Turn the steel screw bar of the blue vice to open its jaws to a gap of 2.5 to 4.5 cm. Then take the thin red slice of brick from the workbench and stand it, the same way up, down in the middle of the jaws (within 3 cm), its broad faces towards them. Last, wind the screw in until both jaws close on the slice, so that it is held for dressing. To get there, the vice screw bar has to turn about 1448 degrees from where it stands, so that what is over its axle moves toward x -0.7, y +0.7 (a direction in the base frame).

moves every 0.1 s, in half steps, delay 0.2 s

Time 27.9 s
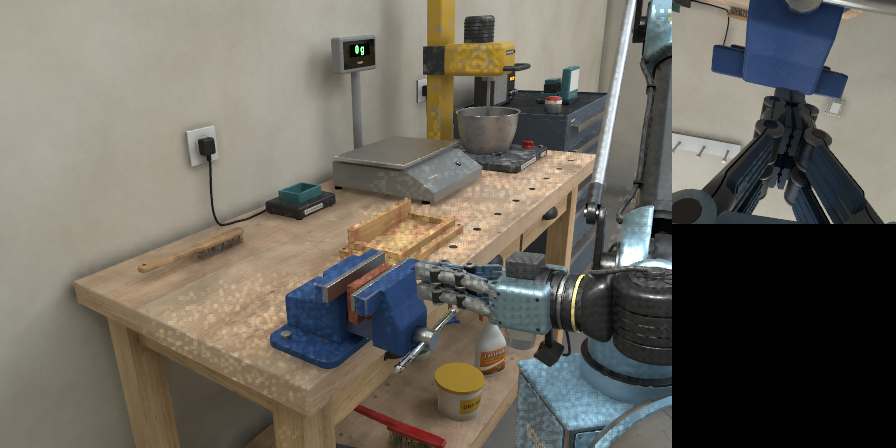C520 R529582413420505560440500420000

R536558551
R532572547500500498500
R519586527
R500594502
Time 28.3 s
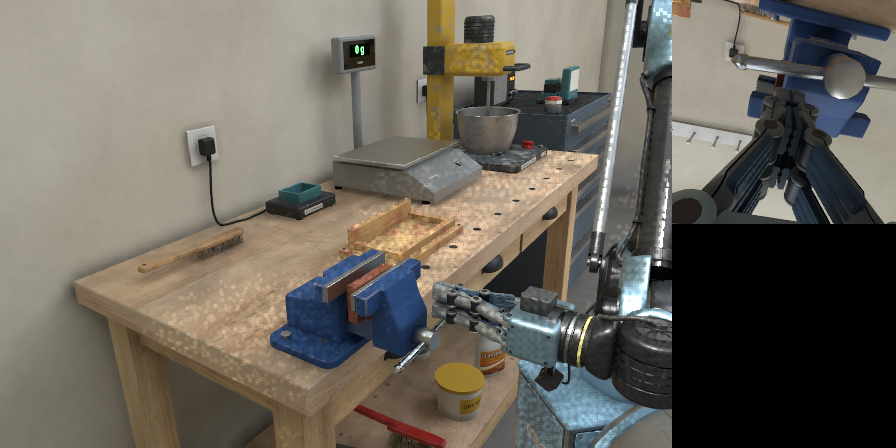C520 R536595422420498560440500420000

R479592475
R457570446
R445538428
R442500422
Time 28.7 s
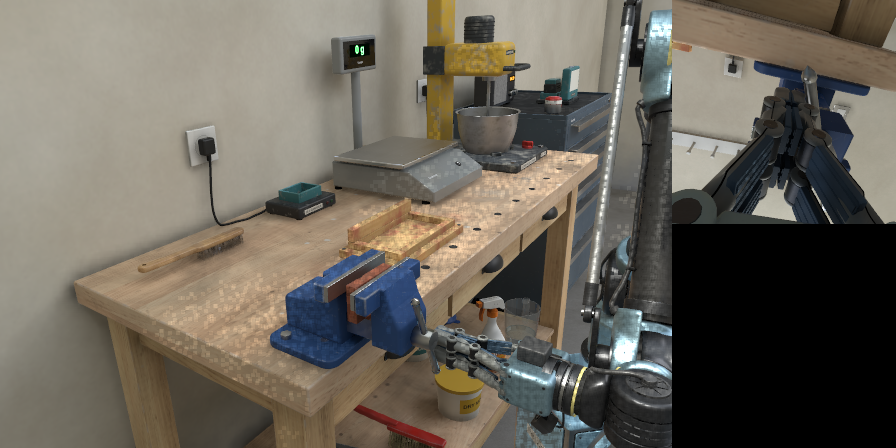C520 R532613419420499560440500420000

R438466421
R448430433
R476410471
R502400500
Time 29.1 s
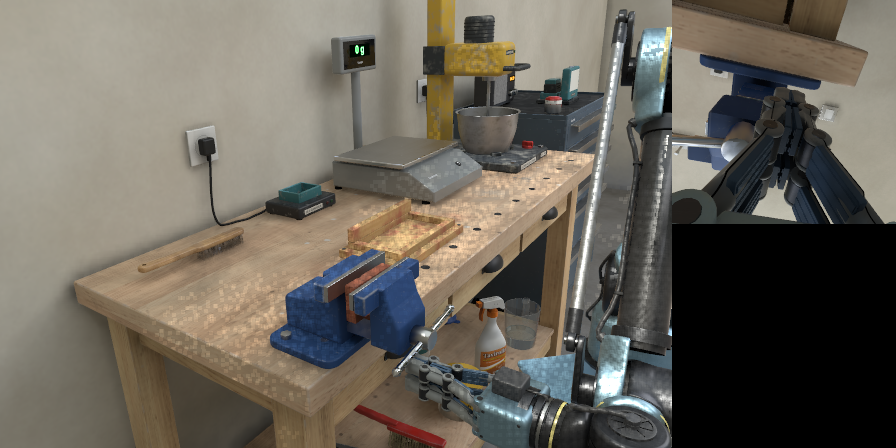C520 R521607405421501562438499421000

R524410531
R543436556
R553470572
R555508574
